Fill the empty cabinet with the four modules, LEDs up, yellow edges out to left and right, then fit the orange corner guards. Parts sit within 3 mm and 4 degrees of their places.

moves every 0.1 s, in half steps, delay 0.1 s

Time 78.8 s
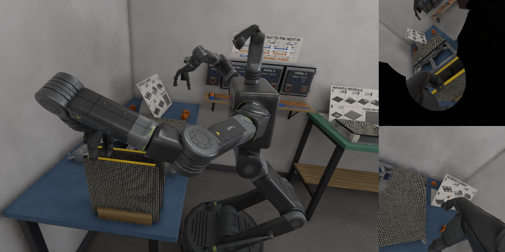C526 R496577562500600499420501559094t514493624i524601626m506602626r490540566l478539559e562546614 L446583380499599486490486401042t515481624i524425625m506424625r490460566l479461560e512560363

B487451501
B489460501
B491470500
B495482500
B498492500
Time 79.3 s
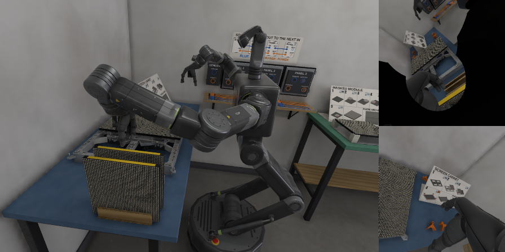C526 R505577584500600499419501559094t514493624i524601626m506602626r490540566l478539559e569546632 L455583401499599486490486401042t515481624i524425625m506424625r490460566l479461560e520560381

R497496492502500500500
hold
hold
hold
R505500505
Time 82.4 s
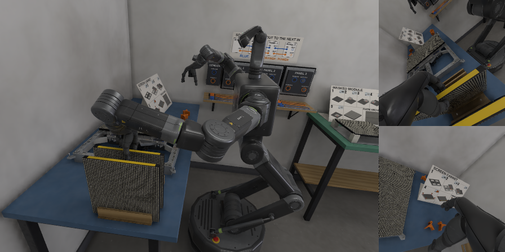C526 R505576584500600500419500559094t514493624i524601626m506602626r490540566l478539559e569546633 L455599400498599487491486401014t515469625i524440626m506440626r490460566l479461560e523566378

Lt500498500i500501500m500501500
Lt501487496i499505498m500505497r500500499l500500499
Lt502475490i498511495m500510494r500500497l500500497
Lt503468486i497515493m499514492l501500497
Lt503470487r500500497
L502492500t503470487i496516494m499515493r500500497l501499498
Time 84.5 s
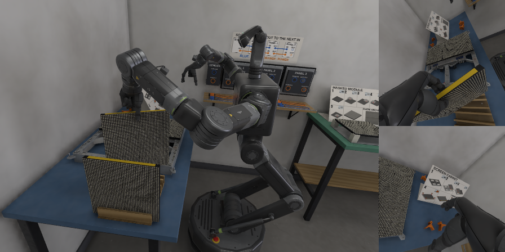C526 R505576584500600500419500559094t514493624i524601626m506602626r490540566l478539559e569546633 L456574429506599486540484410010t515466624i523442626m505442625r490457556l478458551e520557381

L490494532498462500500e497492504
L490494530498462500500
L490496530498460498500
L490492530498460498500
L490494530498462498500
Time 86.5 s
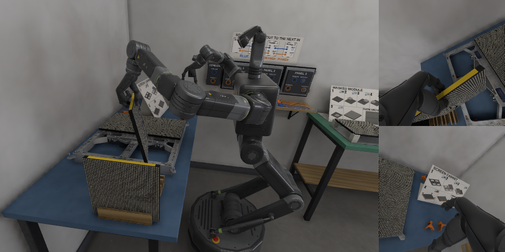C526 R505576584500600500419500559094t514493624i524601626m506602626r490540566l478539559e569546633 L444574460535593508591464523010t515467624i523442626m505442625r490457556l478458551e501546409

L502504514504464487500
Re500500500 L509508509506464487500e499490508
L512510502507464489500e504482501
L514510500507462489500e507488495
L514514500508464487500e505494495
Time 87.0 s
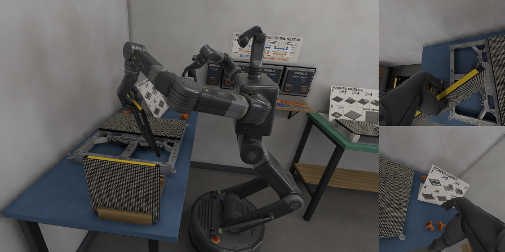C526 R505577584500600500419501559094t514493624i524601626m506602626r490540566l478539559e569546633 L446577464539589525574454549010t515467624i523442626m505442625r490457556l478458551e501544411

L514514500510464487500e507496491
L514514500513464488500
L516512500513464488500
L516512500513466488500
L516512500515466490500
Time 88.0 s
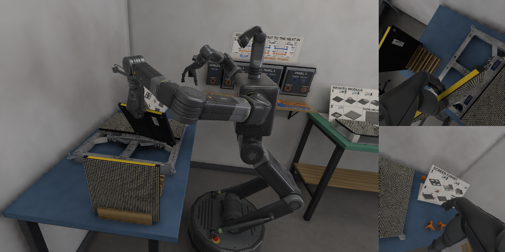C526 R505576584500600500419501559094t514493624i524601626m506602626r490540566l478539559e569546633 L452586467524572566525430567010t515467625i523442626m505442625r490457556l478458551e505552400

L518512502519470494500
L514510500518474496500
L510506499514482496500
L508500499510490499500
L504496499506496499500e505498493
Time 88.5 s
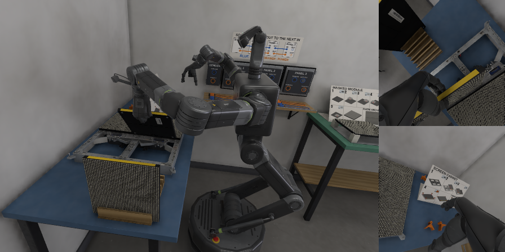C526 R505576584500600500419500559094t514493624i524601626m506602626r490540566l478539559e569546633 L455590468510562578507422562011t515467625i523442626m505442625r490457556l478458551e509556394

Le505494495
L502494500504500499500
Lt502469487m500514494
hold
hold
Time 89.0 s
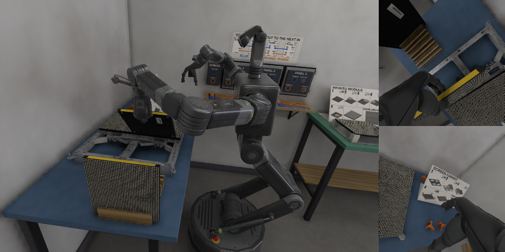C526 R505576584500600500419501559094t514493624i524601626m506602626r490540566l478539559e569546633 L455590468509561579506421561011t515468625i523442626m505442625r490457556l478458551e509555393

L502506498
L502516498504500501500
L503528496
L503532492504500501500
L502536486
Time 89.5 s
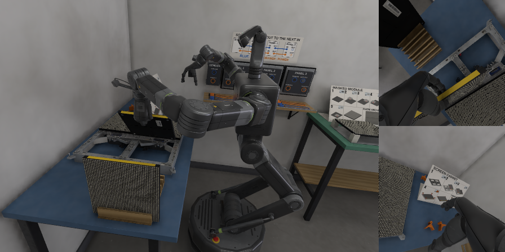C526 R505576584500600500419501559094t514493624i524601626m506602626r490540566l478539559e569546633 L455595468509560579507420560011t515468625i523442626m506442625r490457556l478458551e510558392

L501538480506500499500
L498542468
L497552458506500499500
L498566450508500499500
L497578446510500499500
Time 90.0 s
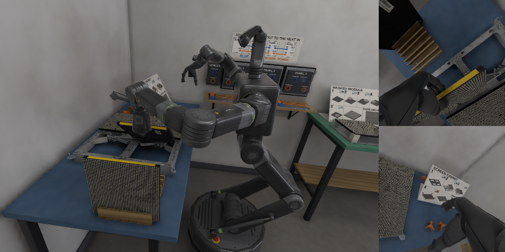C526 R505576584500600500419500559094t514493624i524601626m506602626r490540566l478539559e569546633 L454607460509557581507418557010t515466624i523442626m506442626r490457556l478458551e514565386

L498582450510498501500
L496580456510500501500t503472488i497518492m499516491e518526484
L498576466508500499500
L499568474504500499500t503475489i497520491m500518490
L502552482502500500500
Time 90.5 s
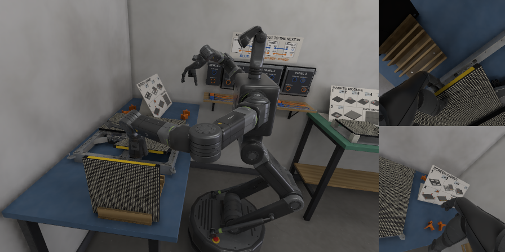C526 R505576584500600500419500559094t514493624i524601626m506602626r490540566l478539559e569546633 L453628449510549586506413549009t514463623i524439627m504439627r490457556l478458551e519573382

L500534488
L501516492500498502500t502477491i495522491m500520489
hold
hold
L500496500496500501500
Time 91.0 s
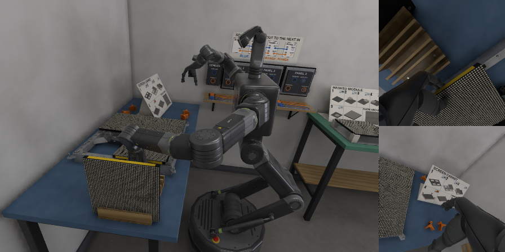C526 R505576584500600500419500559094t514493624i524601626m506602626r490540566l478539559e569546633 L453635447509547588505412547009t517463623i527439626m511439627r490457556l478458551e520575382

L500496500494500501500
hold
L502498500494500503500
Lt501476490m494520488
L502498500494500503500
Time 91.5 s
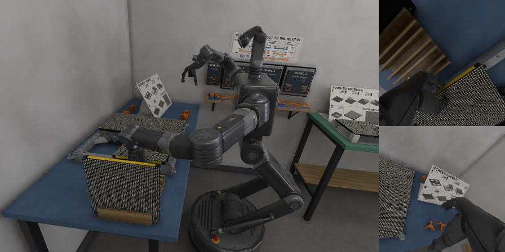C526 R505576584500600500419500559094t514493624i524601626m506602626r490540566l478539559e569546633 L453635447510548587506412548009t517464623i527439626m511439627r490457556l478458551e520575382

hold
Lt502477491
L500498500498500500500t501482494i494517494m495517492
L500500500t500494498i498506498m498506497
L500504500494500501500t500501500i501500500m501500500
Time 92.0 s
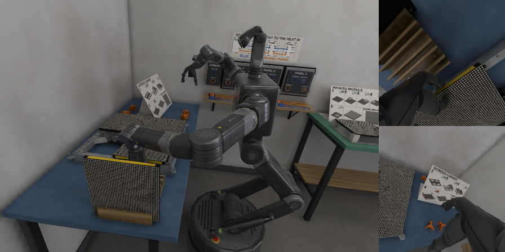C526 R505576584500600500419500559094t514493624i524601626m506602626r490540566l478539559e569546633 L452635447510548587505413548010t516464623i526438627m509439627r490457556l478458551e519575382

L502510502490500501500t501502500i501499500m501499500
L502512502488500503500t500502500i500499499m501499499
L502512504484500502500t500502500i500500499m500499499
L501510504480500503500t500506500i499496499m500495498r500501501l500501501
L501506504478500503500t499514501i499492499m499489498r500501502l500500503
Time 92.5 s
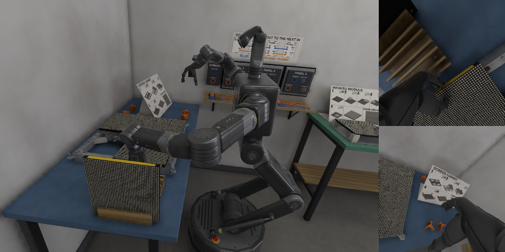C526 R505576584500600500419500559094t514493624i524601626m506602626r490540566l478539559e569546633 L453639447510557582506418556018t517467623i528433627m511435627r490457556l478458551e517575384

L501504504476500503500t499519501i497487498m497484497r500502506l500501504
L503502506474500503500t499519501i495484498m496480497r500501504l501502506
L504504499472498504500t499518500i496481497m497475496r500501506
L503504490472498504500t499517500i495479497m495471496r500501505l500500502
L502502482472498502500t500513500i500490500m494471496r500501503l500500502
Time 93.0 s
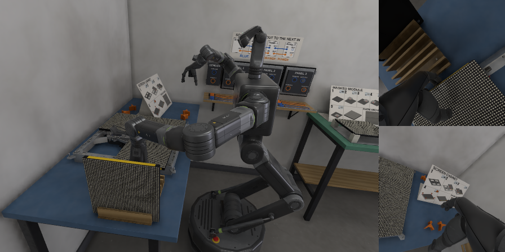C526 R505576584500600500420500559094t514493624i524601626m506602626r490540566l478539559e569546633 L452640449507573568509432573066t515494624i523408623m507417623r490459563l478460558e513572388

L501496478470498500500t500506500i502498502m495473496r500500502
L501488476470498500500i503503503m496474497e484476516
L503474479470500502500m497475497l501501501
L503464492472504504500m498482499
L502460502478512503500i500501500m503503503
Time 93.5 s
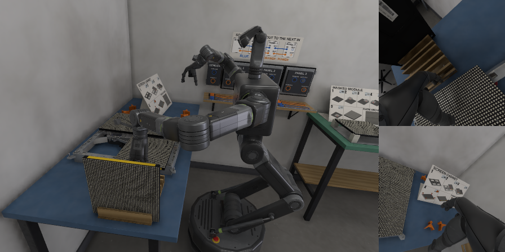C526 R505576584500600500419500559094t514493624i524601626m506602626r490540566l478539559e569546633 L452636445505589546510454588093t515503624i524403626m501387620r490460566l479461560e509566393

L501462506482520500500m505516505
L503470506488530500500m505517504
L505480505492536499500
L509488505494538501500m501504501
L513494506496540501500
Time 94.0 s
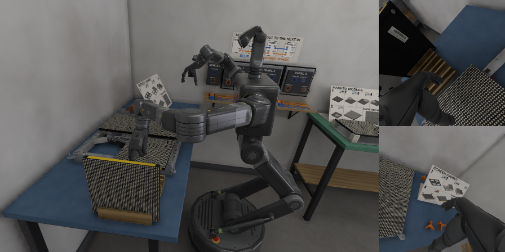C526 R505576584500600500419500559094t514493624i524601626m506602626r490540566l478539559e569546633 L453629446513594532532465588085t515503624i524404626m506402625r490460566l479461560e507563394

L517498510496540501500m500501500e505490493
L518500512496540501500
L518500514494540501500
L520500512494538501500
L520500512496538502500
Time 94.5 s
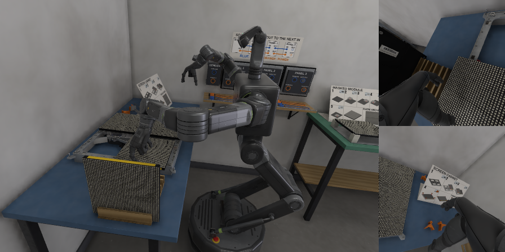C526 R505576584500600500419500559094t514493624i524601626m506602626r490540566l478539559e569546633 L457629449522595521562469573084t515503624i524404626m506404625r490460566l479461560e508562393

L520500512496540502500
L520500512496540502500
L518500512496538502500
L520502512496538502500
L520502514497538504500e507494493
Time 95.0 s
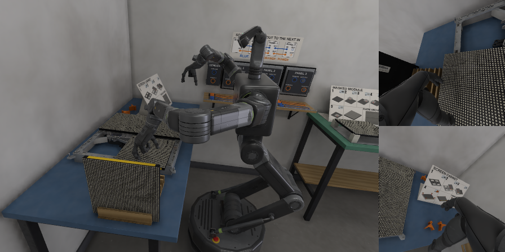C526 R505576584500600500419500559094t514493624i524601626m506602626r490540566l478539559e569546633 L462629451526596509584473547084t515503624i524404626m506404625r490460566l479461560e510562391

L520500514497540504500
L520498514497540504500
L522502511497538504500
L522502511497540504500
L520500512499540504500
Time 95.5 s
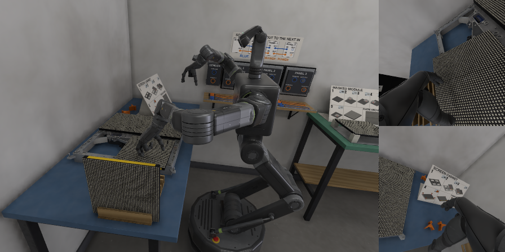C526 R505576584500600500419500559094t514493624i524601626m506602626r490540566l478539559e569546633 L467630454523597497596478516084t515503624i524404626m506404625r490460566l479461560e513561388

L520500512499540504500
L522500511499538504500
L522502511499538504500e512496486
L522500511499540504500e511494491
L520500512499538504500
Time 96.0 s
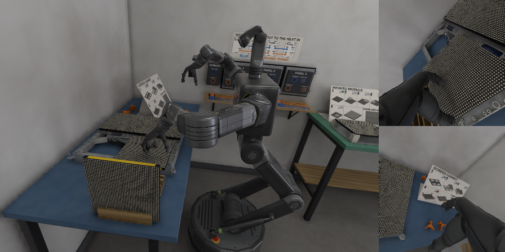C526 R505576584500600500419500559094t514493624i524601626m506602626r490540566l478539559e569546633 L472631457516598488596482481084t515503624i524404626m506404625r490460566l479461560e516561385

L520500512501538506500
L522502511501540506500
L521500509501540506500
L521500509501538504500
L521502509502538504500
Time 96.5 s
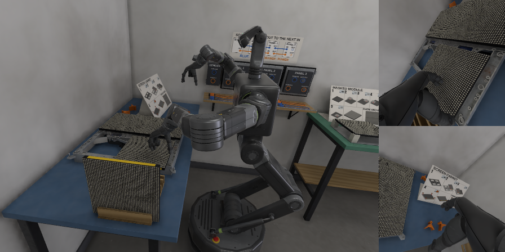C526 R505576584500600500419500559094t514493624i524601626m506602626r490540566l478539559e569546633 L477631460506598483584486448084t515503624i524404626m506404625r490460566l479461560e519562382

L521502509502538504500
L519502510503538506500e516496486
L519500510503540506500
L522500511502540504500
L521500509502540504500
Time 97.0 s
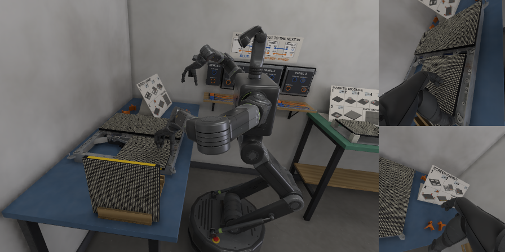C526 R505576584500600500419500559094t514493624i524601626m506602626r490540566l478539559e569546633 L482632463496599485561491421084t515503624i524404626m506404625r490460566l479461560e523562379

L519500510502538504500
L519500508502538504500
L519502510504540503500
L519502508504540503500
L519502508504540503500
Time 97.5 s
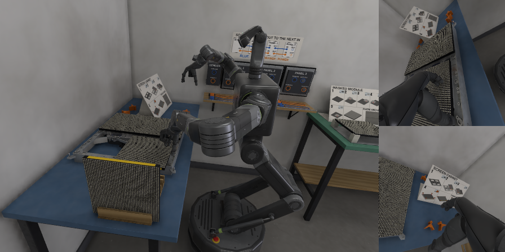C526 R505576584500600500419500559094t514493624i524601626m506602626r490540566l478539559e569546633 L487632466487599491530495405084t515503624i524404626m506404625r490460566l479461560e526562377

L521502509504538503500e502492498
L519502510504540501500e498496500
L519502510504538501500e498502500
L517506508504534501500
L515514506504530501500
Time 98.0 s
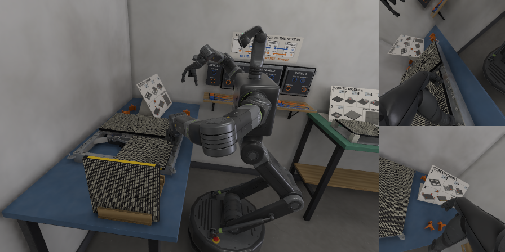C526 R505576584500600500419500559094t514493624i524601626m506602626r490540566l478539559e569546633 L492633468483599500496499400084t515503624i524404626m506404625r490460566l479461560e525562377

L508524503502520502500
L504532501502510502500
L502528500500504500500
L502520500
L500510500
